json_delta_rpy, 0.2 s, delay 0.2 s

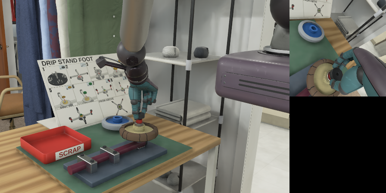R 477 61 146, 0 0 -100, 49 -87 0, 27, tips 14 24 124, 25 65 125, 6 68 125, -10 43 56, -22 41 51. Camera -183 664 447, 70 -66 -26, -68 -73 3

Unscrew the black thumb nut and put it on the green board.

{"arm": {"position": {"x": 0.6, "y": 0.8, "z": -0.1}, "rotation": {"roll": 0.0, "pitch": 0.2, "yaw": 23.1}, "grip": 0.13}}
